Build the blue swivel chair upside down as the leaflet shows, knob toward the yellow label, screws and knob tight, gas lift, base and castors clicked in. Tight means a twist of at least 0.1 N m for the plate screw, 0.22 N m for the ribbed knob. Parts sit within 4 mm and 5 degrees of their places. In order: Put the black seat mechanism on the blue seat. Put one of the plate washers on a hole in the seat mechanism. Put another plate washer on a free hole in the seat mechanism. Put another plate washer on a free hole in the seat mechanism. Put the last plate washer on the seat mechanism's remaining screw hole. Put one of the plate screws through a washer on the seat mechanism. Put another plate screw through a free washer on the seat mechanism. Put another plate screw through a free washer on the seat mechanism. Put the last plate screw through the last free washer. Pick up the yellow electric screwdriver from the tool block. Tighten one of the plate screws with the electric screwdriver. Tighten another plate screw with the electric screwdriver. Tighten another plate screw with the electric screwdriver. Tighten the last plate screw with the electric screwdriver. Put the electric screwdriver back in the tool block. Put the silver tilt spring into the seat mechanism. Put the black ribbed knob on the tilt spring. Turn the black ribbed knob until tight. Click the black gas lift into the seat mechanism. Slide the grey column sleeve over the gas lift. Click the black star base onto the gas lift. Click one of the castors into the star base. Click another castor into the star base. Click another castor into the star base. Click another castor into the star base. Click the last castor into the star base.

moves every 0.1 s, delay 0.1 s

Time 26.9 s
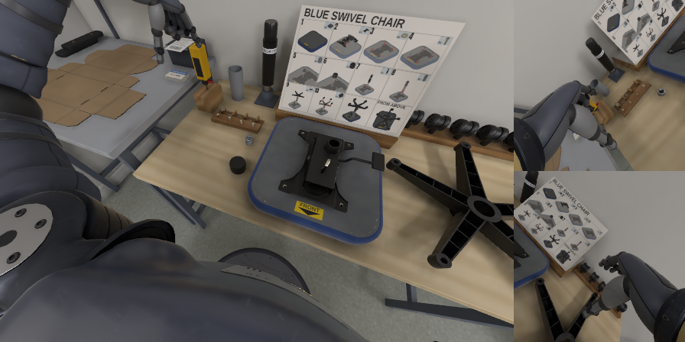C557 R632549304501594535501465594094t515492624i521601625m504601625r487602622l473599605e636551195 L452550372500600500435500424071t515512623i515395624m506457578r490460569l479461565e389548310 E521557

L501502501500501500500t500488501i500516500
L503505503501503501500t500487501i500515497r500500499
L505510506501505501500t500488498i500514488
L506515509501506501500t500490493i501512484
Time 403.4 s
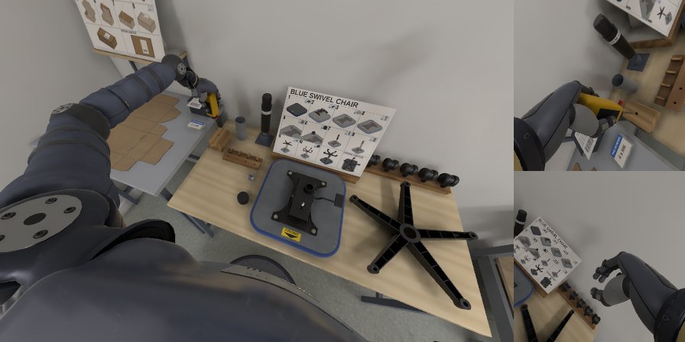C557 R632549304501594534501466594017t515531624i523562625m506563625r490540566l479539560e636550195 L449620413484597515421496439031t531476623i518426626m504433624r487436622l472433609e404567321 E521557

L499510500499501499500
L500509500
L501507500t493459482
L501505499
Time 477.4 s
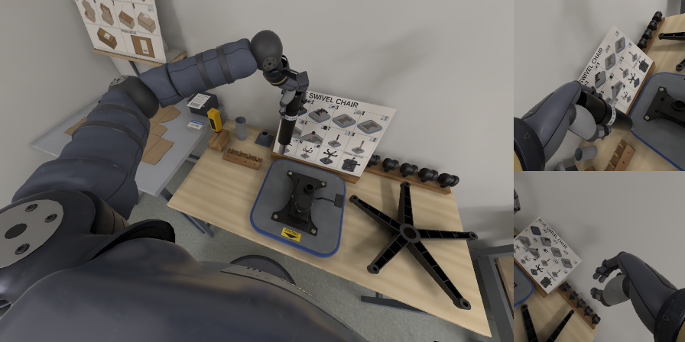C557 R632549304501594534501466594017t515531624i523562625m506563625r490540566l479539560e636550195 L530591364500600500420500440041t514486624i525428626m505431626r490457556l478458551e433559335 E521557

L527499456499510500500e518499503
L527500458499510500500e521501503
L525502462500510500500e523503502
L523502467500510500500e520501502
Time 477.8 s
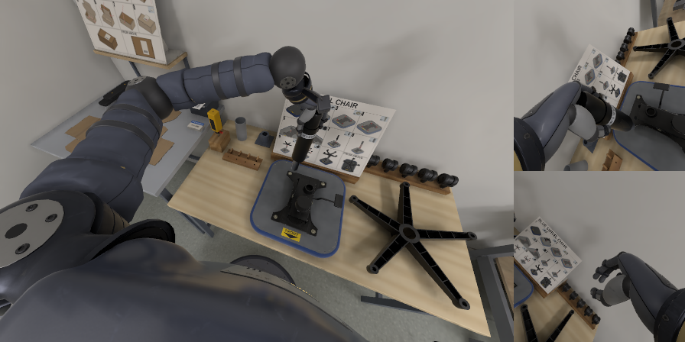C557 R632550304501594534501466594017t515531624i523562625m506563625r490540566l479539560e636550194 L542593345500600499412500452041t514486624i525428626m505431626r490457556l478458551e441560336 E521557

L520504473499508500500
L517508478499507500500t505463490
L513509484500506500500
L509509489500505499500
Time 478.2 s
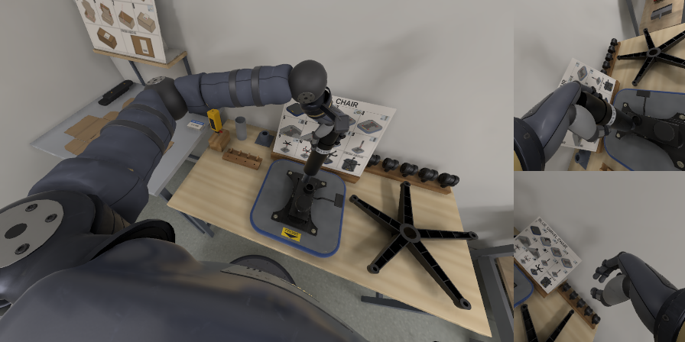C557 R632549304501594534501466594017t515531624i523562625m506563625r490540566l479539560e636550195 L551595333500600499407499464041t515486624i525428626m505431626r490457556l478458551e450561336 E521557

L505507494
L502505497500501500500
L500501499
hold
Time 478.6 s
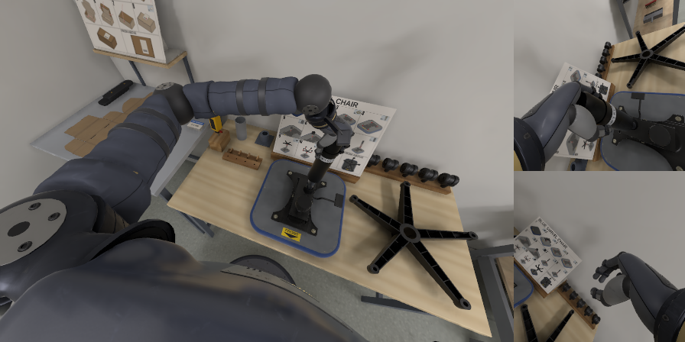C557 R632549304501594534501466594017t515531624i523562625m506563625r490540566l479539560e636550195 L554599330500600499405500469041t516486624i525428626m505432626r490457556l478458551e452564336 E521557

hold
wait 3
L500498499501500499500t502463490i496525492m501519492
hold
L500497499501500499500
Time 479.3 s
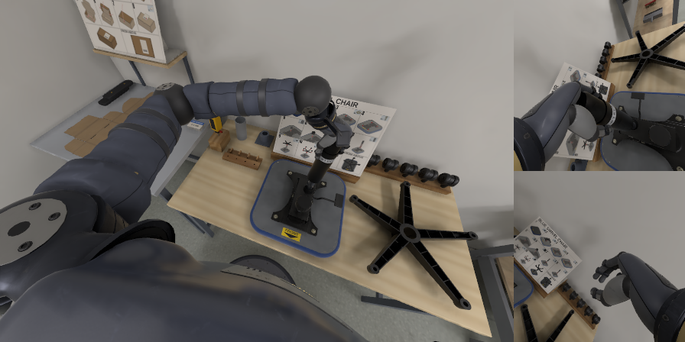C557 R632549304501594534501466594017t515531624i523562625m506563625r490540566l479539560e636550195 L554600330501600500405501469041t516486624i525428626m506431626r490457556l478458551e452564336 E521557

L500497500502500499500
L499499499502500498500
L499500499
L500500499501500499500
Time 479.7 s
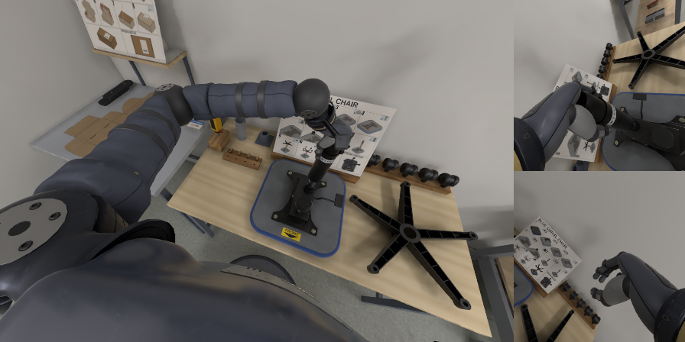C557 R632549304501594534501466594017t515531624i523562625m506563625r490540566l479539560e636550195 L554600330503600502405503469041t515486624i525429626m507431626r490457556l478458551e451565336 E521557

L500500499501500499500
L500499499
hold
hold
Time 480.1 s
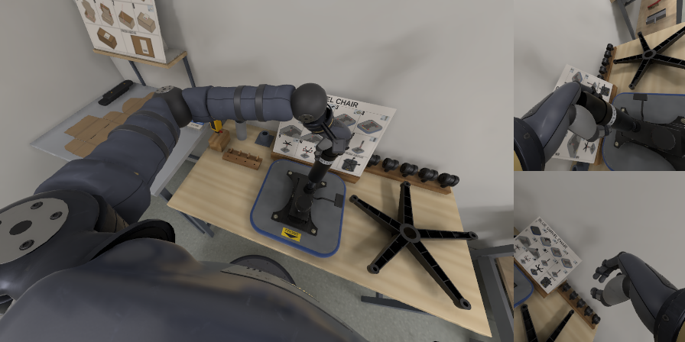C557 R632549304501594534501466594017t515531624i523562625m506563625r490540566l479539560e636550195 L554601330504600503405505469041t515486624i525429626m507431626r490457556l478458551e451566336 E521557

hold
hold
L500497499
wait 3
L500498500
L501498499
L501499499
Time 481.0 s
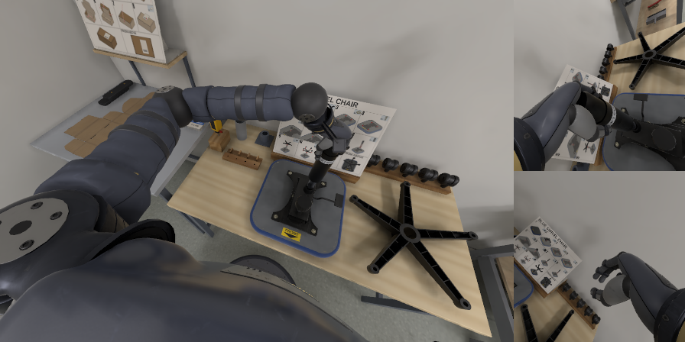C557 R632549304501594534501466594017t515531624i523562625m506563625r490540566l479539560e636550195 L555601330504600503405505469041t515486624i525429626m507431626r490457556l478458551e451566336 E521557

L500501499
L499503500
L499503500
L499502500
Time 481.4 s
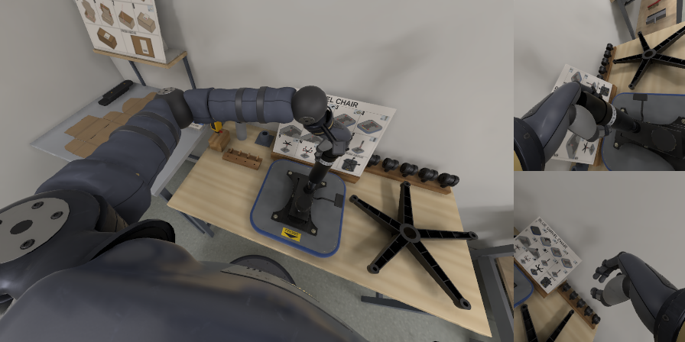C557 R632549304501594534501466594017t515531624i523562625m506563625r490540566l479539560e636550195 L555603330504600503405505469041t515486624i525429626m507431626r490457556l478458551e451567336 E521557

L500502499t504462490
hold
hold
hold
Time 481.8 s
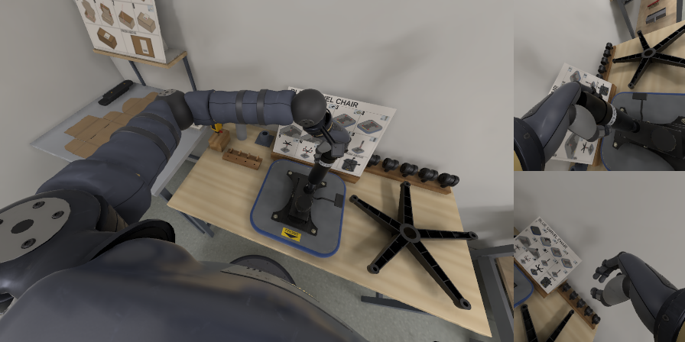C557 R632549304501594534501466594017t515531624i523562625m506563625r490540566l479539560e636550195 L555604330503600503405504469041t516486624i525429626m507431626r490457556l478458551e451568335 E521557

L499502500
L499507500500500499500
L499509500
L499508499
L499508499
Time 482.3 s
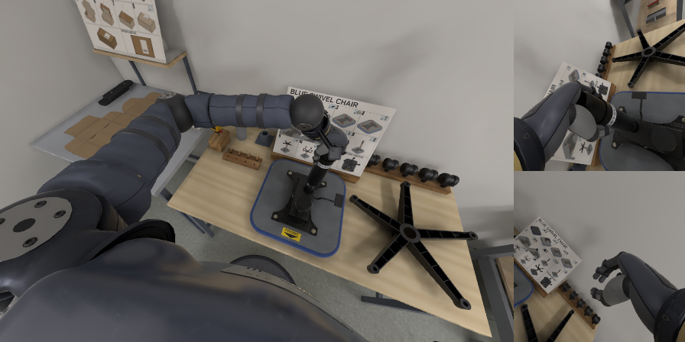C557 R632549304501594534501466594017t515531624i523562625m506563625r490540566l479539560e636550195 L555607330504600503405505469041t516486624i524429626m507431626r490457556l478458551e450569335 E521557

L499512499
L500515500
L500517500
L500517500t503461489i497521493
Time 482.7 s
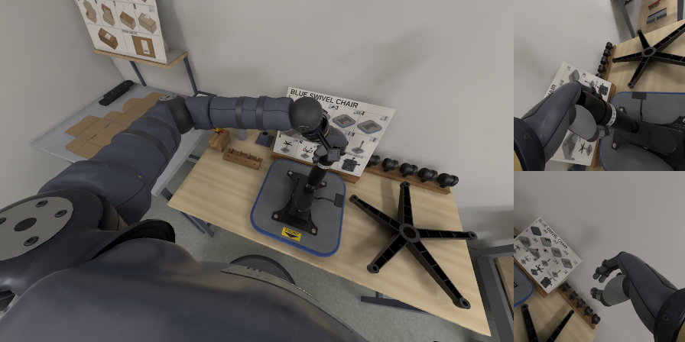C557 R632549304501594534501466594017t515531624i523562625m506563625r490540566l479539560e637550196 L555608330505600504405506469041t515487624i524429626m507432625r490457556l478458551e451570336 E521557

hold
hold
hold
hold
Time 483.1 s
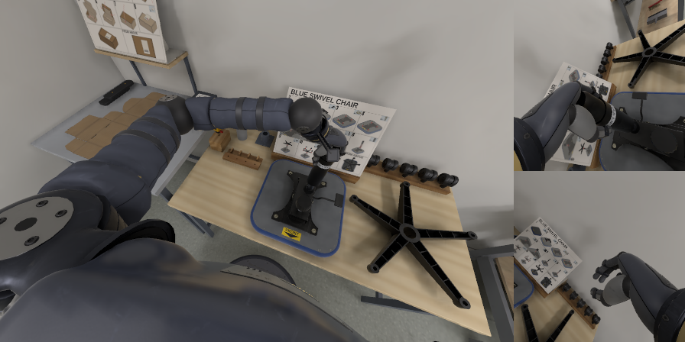C557 R632549304501594534501466594017t515531624i523562625m506563625r490540566l479539560e637550196 L555608331506600504405507469041t515487624i525430626m507432625r490457556l478458551e451571335 E521557

L500511500
L500506499e500499500
L500501499e500496501
L500496499e501495501
L500493499e502495501
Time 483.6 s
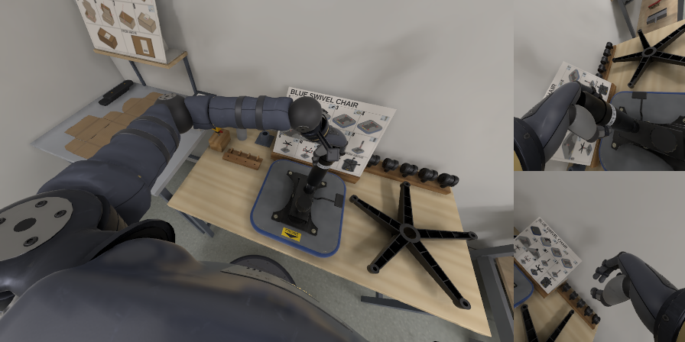C557 R632549304501594534501466594017t515531624i523562625m506563625r490540566l479539560e636550195 L555608330505600503405506468041t515487624i525429626m507432625r490457556l478458551e450570335 E521557

L501492499
hold
L500492498
hold
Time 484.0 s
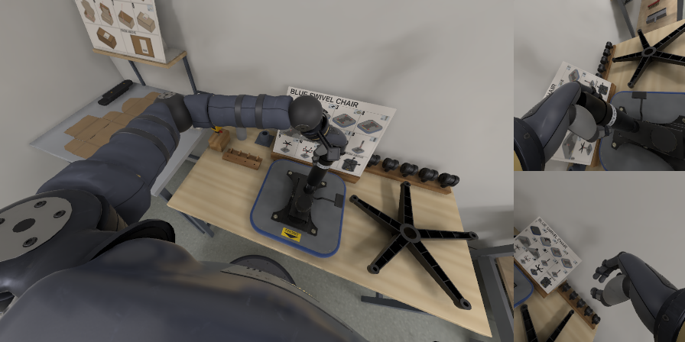C557 R632549304501594534501466594017t515531624i523562625m506563625r490540566l479539560e636550195 L554607330504600503405505468041t515487624i525429626m507432626r490457556l478458551e450569335 E521557

hold
L500492498
hold
L500495498t502470493i497516496m499514494
L500496498t500489499i499505499m500505498
L500497498t500501500i500499500m500499500
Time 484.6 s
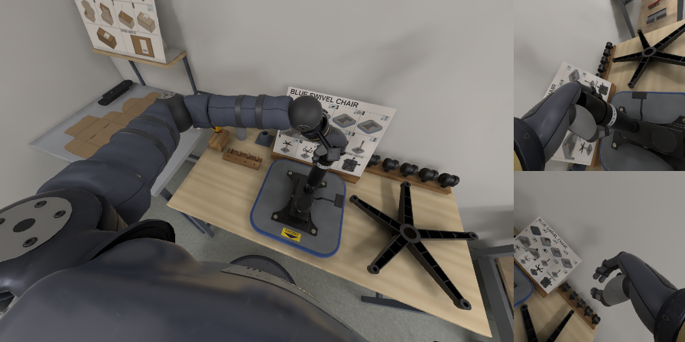C557 R632549304501594534501466594017t515531624i523562625m506563625r490540566l479539560e636550195 L554607330505600503405506469041t515487624i524429626m507432626r490457556l478458551e450569335 E521557

Lt500502500i500498500m500498500
Lt500502500i500497500m500497500
Lt500503500i500496500m500496500
Lt500507499i500488499m500486499r500502503l500502504
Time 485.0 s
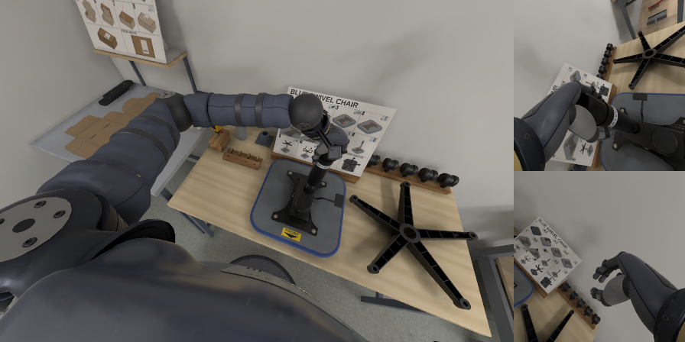C557 R632549304501594534501466594017t515531624i523562625m506563625r490540566l479539560e636550195 L555606330506600504405506469048t515491624i524426626m507429626r490457556l478458551e450569335 E521557

Lt500508499i500487499m500484499r500501503l500501503
Lt500502500i499490500r500502507l501502505
L499503499t500498500r500501505l501501503
Lr500501504l500500502
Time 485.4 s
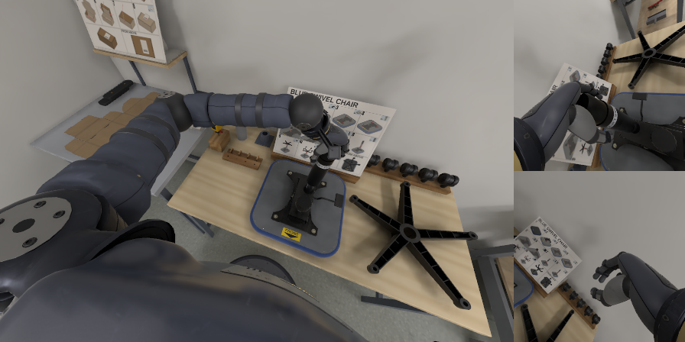C557 R632549304501594534501466594017t515531624i523562625m506563625r490540566l479539560e636550195 L555606330505600503405506469069t515497624i524413625m507413625r490459561l479460555e450569335 E521557

Lt500498500r500500505l500500502
Lr500500505
Lt500503501i500496500m499496501r500500506
L500495500t500505500i500494499m499494500l500500502
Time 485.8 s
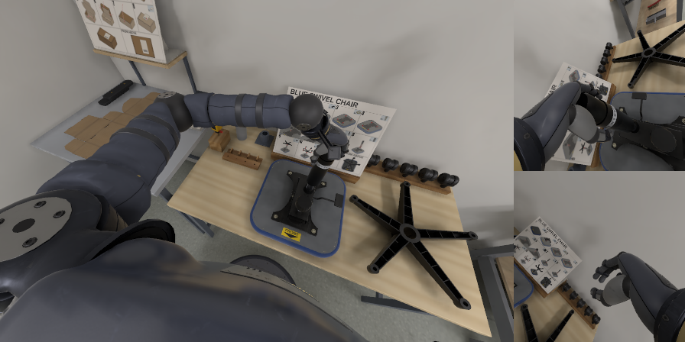C557 R632549304501594534501466594017t515531624i523562625m506563625r490540566l479539560e636550195 L555607330505600503405505469067t515494624i524412626m507412625r490459566l478461558e450569335 E521557

L500489500i500495500
L500479500r500500501l501500501
L500471499t500501500r500500499
L500463500r500500498
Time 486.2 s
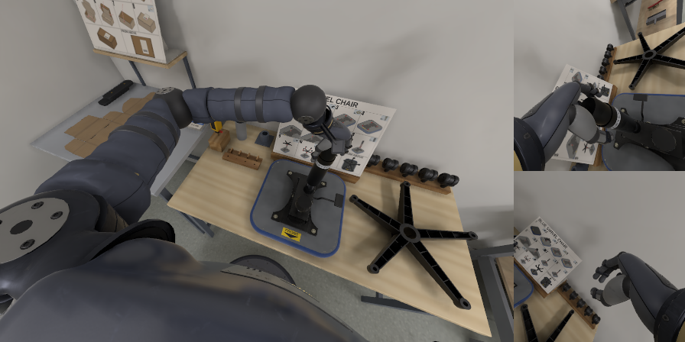C557 R632549304501594534501466594017t515531624i523562625m506563625r490540566l479539560e636550195 L555600330504600503405505469077t515499624i524406626m506406625r490460570l479461559e451566336 E521557

L499459500
L497460503500498500500r500500498e500475503
L494465507499496500500r500500498
L490474514497493499500
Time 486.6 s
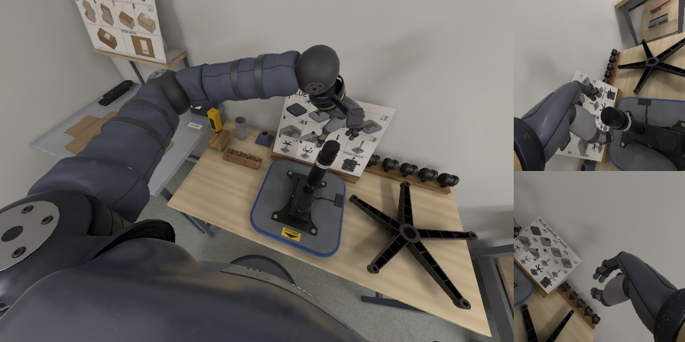C557 R632549304501594534501466594017t515531624i523562625m506563625r490540566l479539560e636550195 L554583331505600503406505467078t515500624i524406626m506406625r490460568l479461559e452557337 E521557

L486482519495490499500
L482490524494487498500
L479496527494484497500
L478500528494483497500
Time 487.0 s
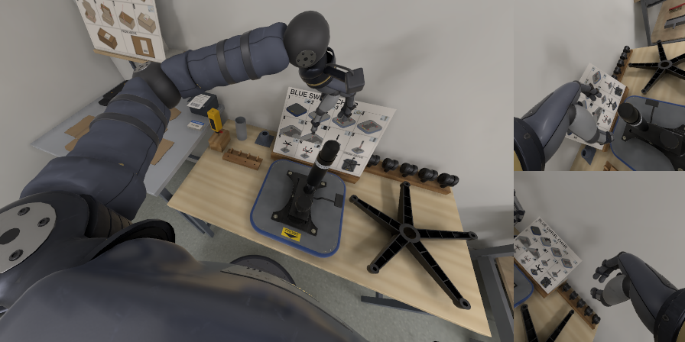C557 R632549304501594534501466594017t515531624i523562625m506563625r490540566l479539560e636550195 L547577339507600497413505451078t515500624i524406626m506406625r490460567l479461559e447554337 E521557

L478501528494483497500
L478504528494484496500
L478507527495484495500
L478510526495483495500
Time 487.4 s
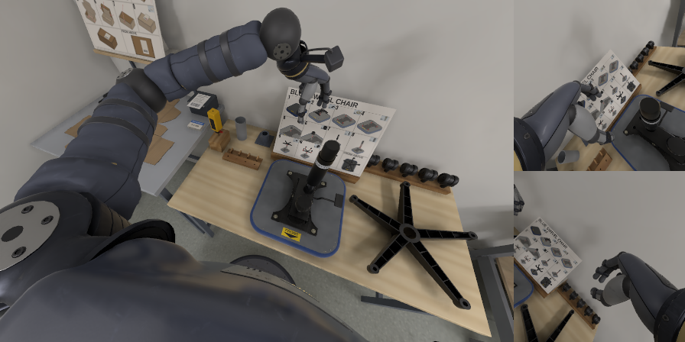C557 R632549304501594534501466594017t515531624i523562625m506563625r490540566l479539560e636550195 L538578351515598490428504431078t515500624i524406626m506406625r490460567l479461559e437556336 E521557

L479512524495483495500e480505495
L479513524496483495500e479507494
L478514524497483495500e479510493
L479514524497484494500
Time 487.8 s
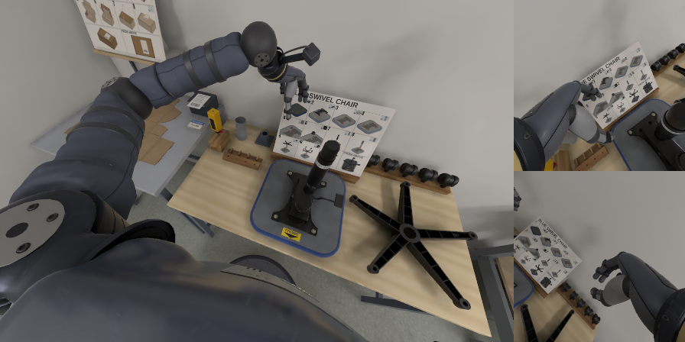C557 R632549304501594534501466594017t515531624i523562625m506563625r490540566l479539560e636550195 L529583362525596489448503414078t515500624i524406626m506406625r490460567l479461559e428560334 E521557

L479514524497484494500
L479515523497483494500
L479515523497483493500
L479516523498483493500
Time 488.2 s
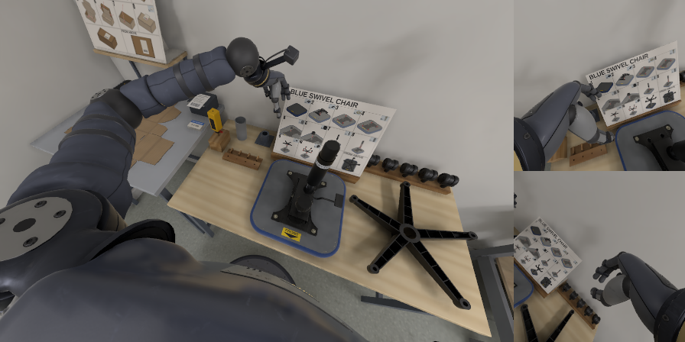C557 R632549304501594534501466594017t515531624i523562625m506563625r490540566l479539560e636550195 L520589372536593492472503404078t515500624i524406626m506406625r490460567l479461559e421564330 E521557

L480516523499483493500
L480517523499483493500
L480518523499483493500
L481519523500483493500e492507494
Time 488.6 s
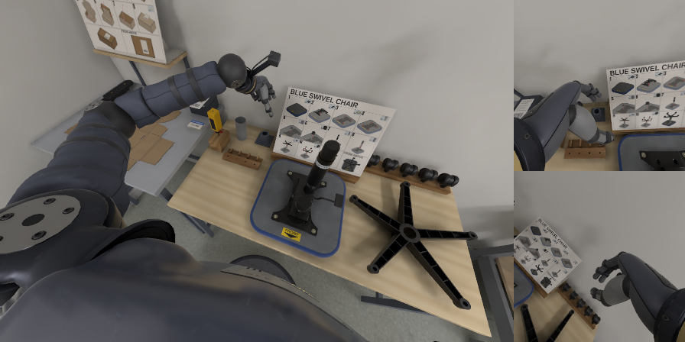C557 R632549304501594534501466594017t515531624i523562625m506563625r490540566l479539560e636550195 L512596383547588501497502400078t515500624i524406626m506406625r490460567l479461559e415569327 E521557

L481518522500483493500e493508494
L481518522501483494500e495511494
L481518522501483494500
L482518522502483493500
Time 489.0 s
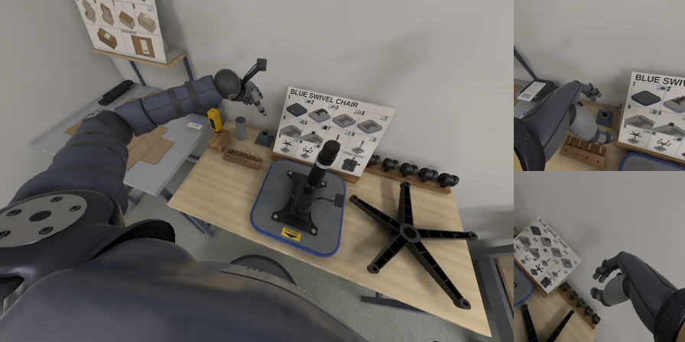C557 R632549304501594534501466594017t515531624i523562625m506563625r490540566l479539560e636550195 L504604393554583514523502403078t515500624i524406626m506406625r490460567l479461559e412573324 E521557

L482519522502483493500
L482520521502483493500
L482521521503483494500
L483522520504483494500
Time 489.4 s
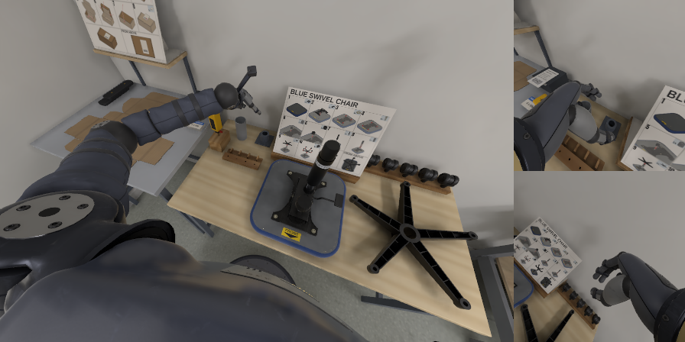C557 R632549304501594534501466594017t515531624i523562625m506563625r490540566l479539560e636550195 L496612403557576530547501412078t515500624i524406626m506406625r490460567l479461559e412579322 E521557

L484523519504483494500
L485525519504483494500e511515498
L486526519505483495500
L486526518505483495500
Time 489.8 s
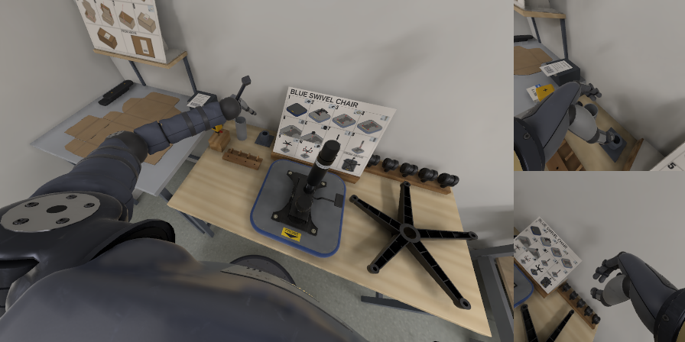C557 R632549304501594534501466594017t515531624i523562625m506563625r490540566l479539560e636550195 L489622412553569549567500426078t515500624i524406626m506406625r490460567l479461559e416586320 E521557

L485526518505483495500
L486526517505483496500
L488526516505485497500
L490523513504488497500
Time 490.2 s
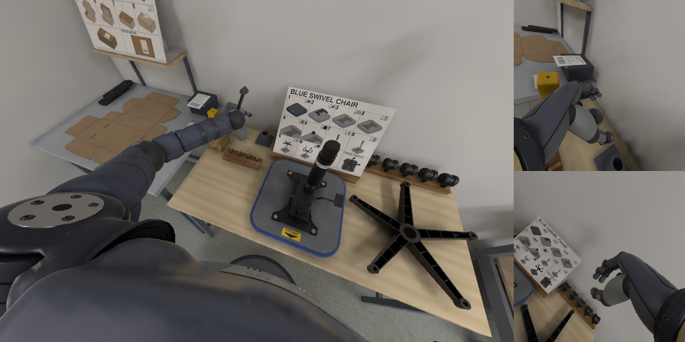C557 R632549304501594534501466594017t515531624i523562625m506563625r490540566l479539560e636550195 L482633421544561566583500445078t515500624i524406626m506406625r490460567l479461559e424594320 E521557

L493520509503491498500e518507501
L496514505502494499500e513503501
L498509503
L499505501501499500500
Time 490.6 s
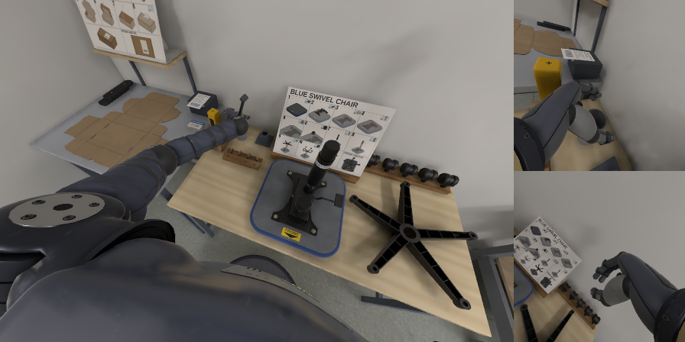C557 R632549304501594534501466594017t515531624i523562625m506563625r490540566l479539560e636550195 L479641424537558573589500455078t515500624i524406626m506406625r490460567l479461559e432598320 E521557

hold
hold
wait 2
L499502501
L499505502
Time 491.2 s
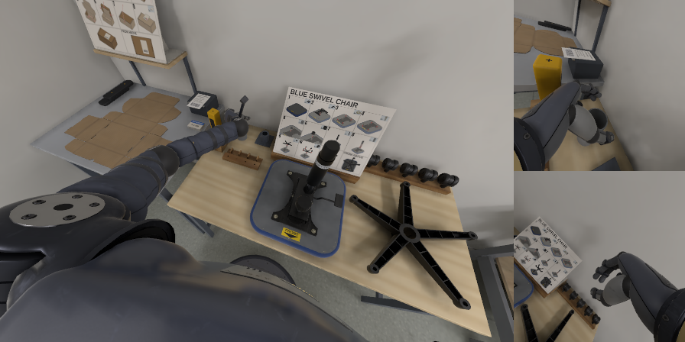C557 R632549304501594534501466594017t515531624i523562625m506563625r490540566l479539560e636550195 L479642425537557573589500455078t515500624i524406626m506406625r490460567l479461559e433598319 E521557

L499510503499500500500
L499516503
L498520502
L499522501
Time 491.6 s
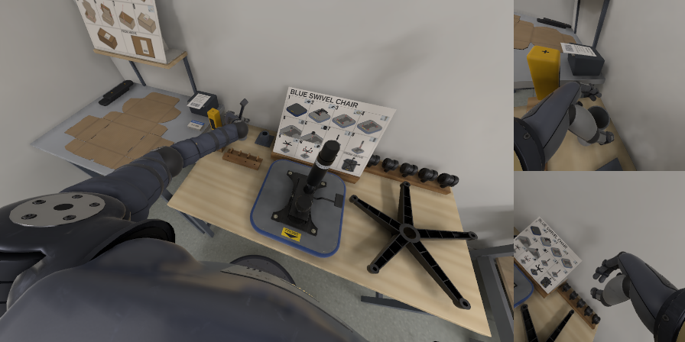C557 R632549304501594534501466594017t515531624i523562625m506563625r490540566l479539560e636550195 L478647426537558573589500455078t515500624i524406626m506406625r490460567l479461559e436599319 E521557

L500521500
L499517500
L500512500
L500507500e506505497
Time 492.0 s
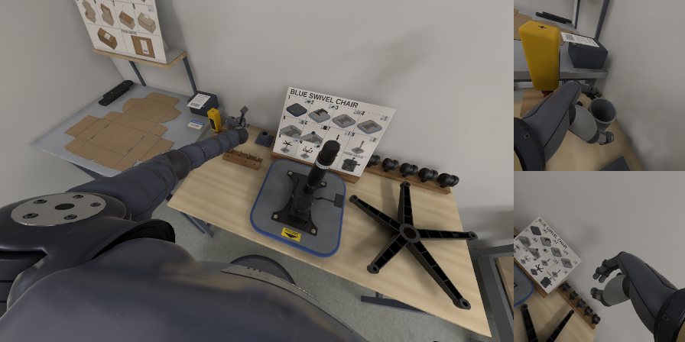C557 R632549304501594534501466594017t515531624i523562625m506563625r490540566l479539560e636550195 L478656426537558573589500455078t515500624i524406626m506406625r490460567l479461559e440602318 E521557

L500503499e503505497
L499501499
hold
hold
Lt500495500i500503500m500504500
